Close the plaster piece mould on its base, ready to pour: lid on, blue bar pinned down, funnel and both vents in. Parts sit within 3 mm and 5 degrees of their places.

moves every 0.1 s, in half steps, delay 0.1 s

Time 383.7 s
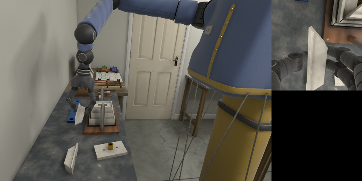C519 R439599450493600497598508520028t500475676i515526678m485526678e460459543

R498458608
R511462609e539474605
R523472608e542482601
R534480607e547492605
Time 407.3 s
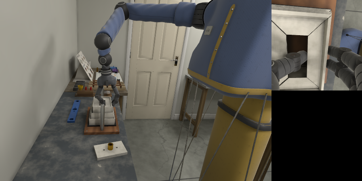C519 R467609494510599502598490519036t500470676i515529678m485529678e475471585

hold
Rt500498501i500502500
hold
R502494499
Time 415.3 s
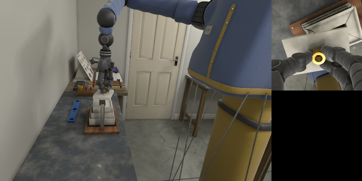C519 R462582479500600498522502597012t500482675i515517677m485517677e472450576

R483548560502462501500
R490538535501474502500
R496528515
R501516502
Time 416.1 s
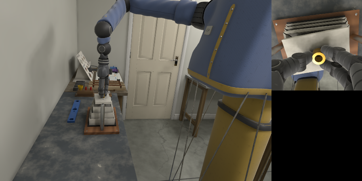C519 R458594491500600498498502600012t500482675i515517677m485517677e477457586

R501498496502506499500
R501502496504510499500
R503510497504510499500e490506483
R503518497502508499500e493510490
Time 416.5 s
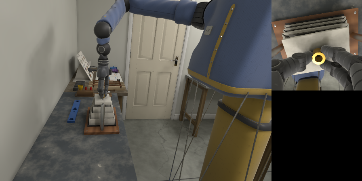C519 R458596491501600500504500600012t500482675i515517677m485517677e475458584

R502516499
R504512501
R504504499
hold
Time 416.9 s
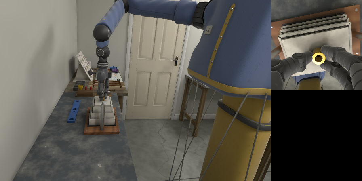C519 R458599491501600501506499600012t500482675i515517677m485517677e475459583

hold
hold
R502498499t500508497i500492498m500494498
Rt500499500i500499500m500499500
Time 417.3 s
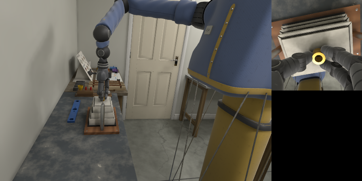C519 R458599491501600501505499600012t500482676i515517677m485517677e475460583

Rt500499500i500501500m500501500
Rt500498500i500503500m500503500
Rt500497500i500504500m500504500
Rt500492500i500508500m500509500
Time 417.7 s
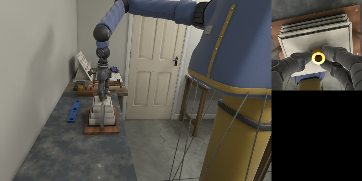C519 R458599491501600501505499600017t500480676i515520678m485519678e475460583

Rt500492500i500507500m500508500
hold
hold
hold
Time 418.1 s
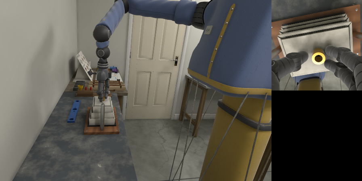C519 R458599491501600501505499600033t500472676i515527678m485527678e475460583

R502490499
R502478499
R501468496
R503466497
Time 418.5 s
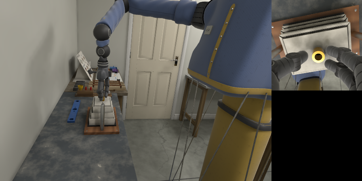C519 R458597491501600500505499600034t500471676i515527678m485527678e475459583

R502474499
R502486499
hold
hold
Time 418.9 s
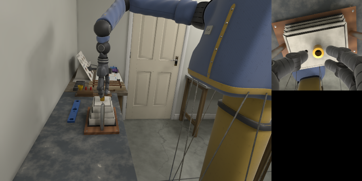C519 R458593491501600501505499600034t500471676i515527678m485527678e476456584

R498492499500506500500t500495500i500505500m500505500
R491488504500514500500t500492500i500508500m500508500
R473488513500528500500
R454492522500542500500e510502517
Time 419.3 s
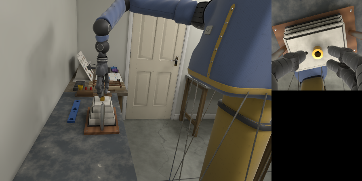C519 R456592492501600500513500599044t500466676i515532678m485533678e476456585

R430500534500556500500i500502500e510506517
R413510542501566502500
R403520547501570502500
R399526548499570502500
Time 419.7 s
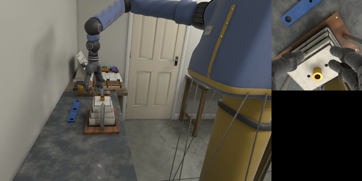C519 R438594501501600500558499581049t500463676i515535678m485535678e478459589

R399534548499570502500
R403544547501570502500e491540493
R411558543501566504500e487546482
R421570536501560504500
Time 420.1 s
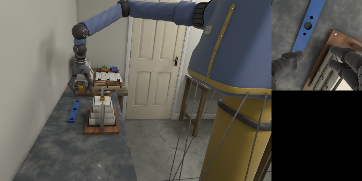C519 R419602510502600499588499548049t500463676i515535678m485535678e477465588

R447576526501546502500
R469570514501530502500
R488554505501514504500
R500534500
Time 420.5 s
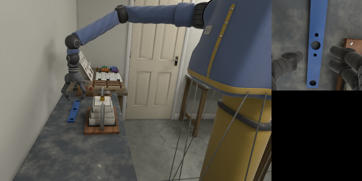C519 R408617516501600499598499520050t500463676i515535678m485535678e474476584

R502514499
hold
hold
hold
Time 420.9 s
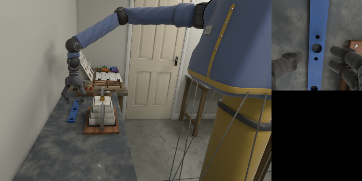C519 R408621516500600499598500519050t500463676i515535678m485535678e474479583

R502504499
R502514499
R502526499
R501536498
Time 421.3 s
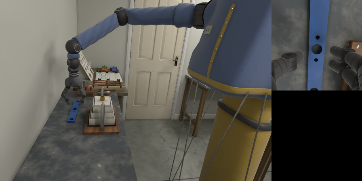C519 R407623516500600499598500519050t500463676i515535678m485535678e474480583

R502540499
R502536499e491522481
R502526499
R502516499
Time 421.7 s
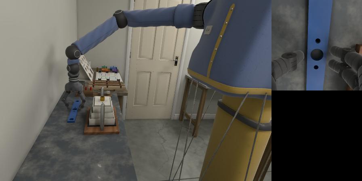C519 R407632516500600499598500519050t500463676i515535678m485535678e473485580

R504508499
R502500499
hold
hold
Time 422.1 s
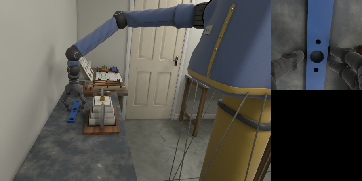C519 R407634516500600499598500519050t500463676i515535678m485535678e473485579

Rt500503500i500496500m500496500
Ri500495500
Rt500504500m500496500
Rt500504500i500495500m500496500
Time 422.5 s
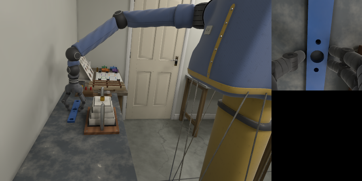C519 R407634516500600499598500519043t500466676i515532678m485532678e473486579

Ri500495500m500496500
Rt500503500m500496500
Ri500498500m500498500
Rt500510497i500493498m500493498
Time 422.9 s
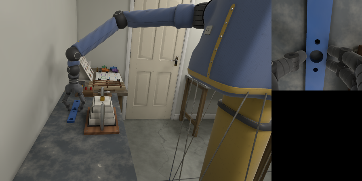C519 R407634516500600499598500519039t500468676i515530678m485530678e473486579

Rt500517494i500487496m500488496
Rt500518494i500486496m500486496
R502494499t500518494i500485496m500485496
R502486499
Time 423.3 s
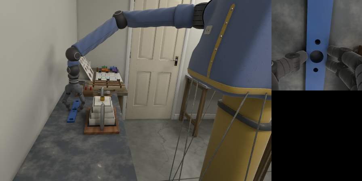C519 R407634516500600499598500519036t500470675i515529678m485529677e473486579

R504472499m500486496
R509448496
R515426492
R530406482
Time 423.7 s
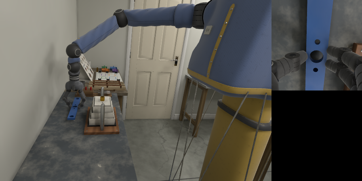C519 R408627515499600499598501519036t500470676i515528678m485528677e474483582

R548400476
R565402469
R575410463e513454520
R582420461e509458511
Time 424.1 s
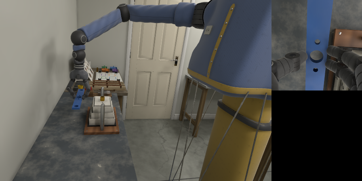C519 R419607510499600499598502519036t500470676i515528678m485528677e477473589

R587424458
R592430455
R594436454
R597446453
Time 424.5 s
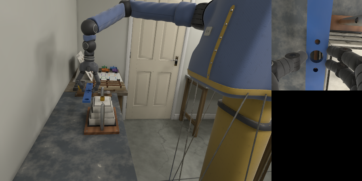C519 R437592502498600499598502519036t500470676i515528678m485528677e480465593

R594458454e497482495
R582480459e494492492
R566500467e491502487
R541516480
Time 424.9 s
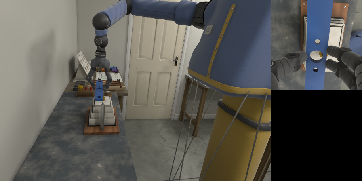C519 R455585493499600499598502519036t500470676i515528678m485528677e480460592

R519516491
R507512498
hold
hold
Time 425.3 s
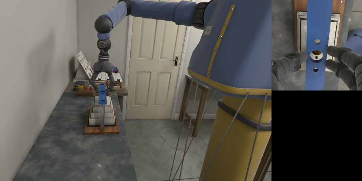C519 R458589492500600500598501519036t500470676i515528678m485528677e479463590

hold
R504504499
R504514499499500502500
R504520501
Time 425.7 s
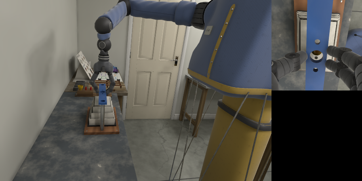C519 R458590492500600500598501519036t500470676i515528678m485528677e479463590

R502522499
R502518499
R502512499
hold
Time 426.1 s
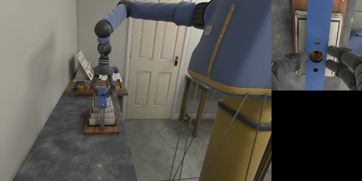C519 R458595492499600499598501519036t500470676i515528678m485528677e478466590

R505498497
hold
hold
R502506499
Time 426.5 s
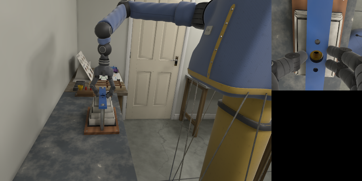C519 R458595492499600499598501519036t500470676i515528678m485528677e478467590

R502516499
R503518497
R503514497
R502506499
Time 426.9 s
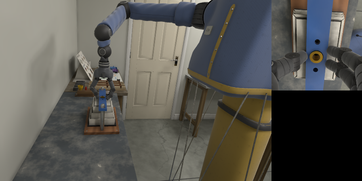C519 R458599492499600499598501519036t500470676i515528678m485528677e478469589

R502500499
R502496499499500502500
hold
hold
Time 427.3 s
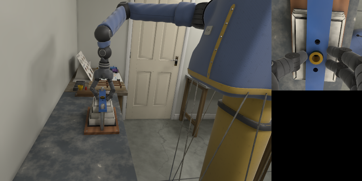C519 R458599492498600499598502519036t500470676i515528678m485528677e478469589

Rt500514496i500489497m500489497
Rt500505499i500496499m500496499
Rt500499500i500501500m500501500
Rt500498500i500502500m500502500
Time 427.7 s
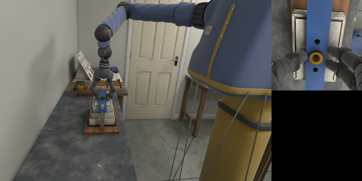C519 R458599492498600499598502519037t500469676i515528678m485528678e478469590

R502498499t500497500i500504500m500504500
Rt500497500m500504500
Ri500504500m500504500
Rt500498500
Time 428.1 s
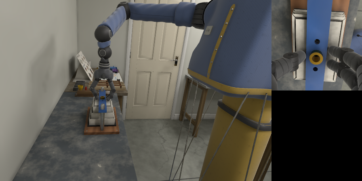C519 R458599492498600499598502519044t500466676i515533678m485533678e478469590

R503496497
R503488497t500498500i500501500
R502482499m500501500
R502478499e503488503
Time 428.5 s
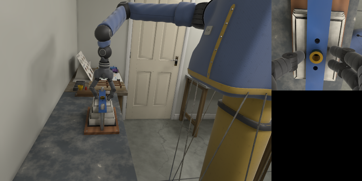C519 R458598492498600499598502519048t500464676i515534678m485534678e478469589

R502480499e502486501
R503486497
hold
hold
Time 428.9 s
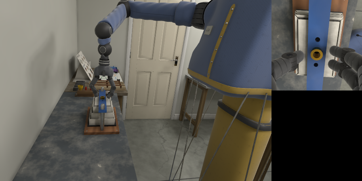C519 R458595492498600499598502519049t500464676i515534678m485535678e478466590

hold
R504486501t500503500i500496500m500497500
R505474504501498498500t500511500i500489500m500489500
R510462517501488496500i500489500
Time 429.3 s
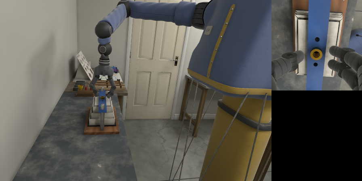C519 R459593492499600499598501520041t500467676i515531678m485531678e479465590

R516458538502476492500t500511500i500490500m500489500
R522464569505464489500t500503499i500497499m500497499
R524478592506454485500t500501500i500498500m500498500e540482555
R522498604509452484500t500502500i500498500m500498500e538490550
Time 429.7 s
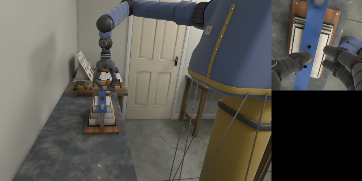C519 R462587503504600501592495539024t500476676i515522677m485523677e483462597

R519510609511452484500t500510497i500492498m500492498e534498543
R512520610512452487500t500499500i500500501m500500501e528504533
R504524609512454489500t500505499i500495499m500495499e525506528
R498528608513454489500t500497502i500503501m500502501e517508519
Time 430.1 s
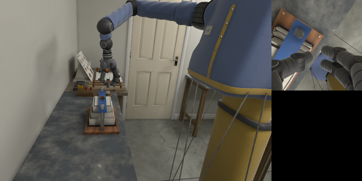C519 R465591529513598512569482570017t500479675i515519677m485519677e493460608

R494532609515454490500t500503500i500497499m500498499e512510516
R486536606515456492500t500497502i500503501m500502501e511514513
R483540605516456494500e507514510
R477540604516456496500e505514505
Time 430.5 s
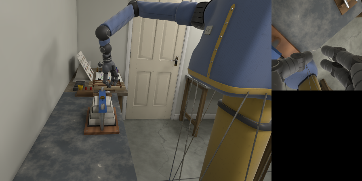C519 R463597550514596524545472585017t500480676i515519677m485519677e495462611

R471540602518454497500
R466542598517456499500
R461542595516456501500
R457544592516456501500e506518508
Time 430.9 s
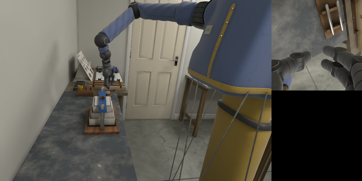C519 R456606572507592537515462591020t500478677i515520678m485520678e497464613

R458542584516458502500e501516502
R459536565513462504500e506526508
R465530548511468505500e515540519
R477522531507480504500e512536516
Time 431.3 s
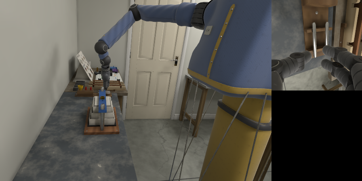C519 R446615588495588546489453588020t500478677i515520678m485520678e498468615

R489516518505490504500e503522505
R495508505
hold
hold
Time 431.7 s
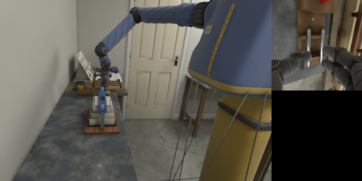C519 R444619592491587549484450585020t500478677i515520678m485520678e499472616

hold
R502508501500500500500
R501520502
R502534501
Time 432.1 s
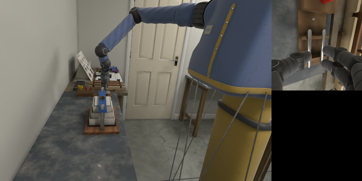C519 R444620592491587549484451585020t500478677i515520678m485520678e499473616

R501540498e497546495
R502538499e502546499
R502524499500500500500
R501506498
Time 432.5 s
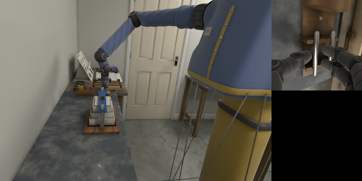C519 R443628592491587549484450585020t500478677i515520678m485520678e498480615

R505504497
hold
hold
Rt500504500i500496500m500496500
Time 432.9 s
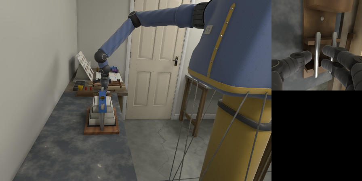C519 R443630592491587549484450585019t500479676i515521678m485520678e498481615

Rt500505500i500495500m500495500
Rt500505500i500495500m500495500
Rt500505500i500495500m500495500
Rt500505500i500495500m500495500
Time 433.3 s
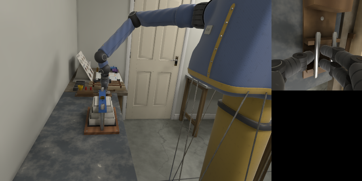C519 R443630592491587549484450585009t500484677i515515678m485515678e498481615

Rt500499500i500495500m500499500
Rt500503499i500498499m500497499
Rt500509496i500494497m500493497
Rt500515493i500491495m500490495
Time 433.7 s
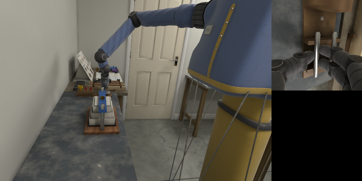C519 R443630592491587549484450585007t500484677i515514678m485514678e498481615

Rt500515493i500490495m500489495
R502494499i500490496
R502484499
R502470494
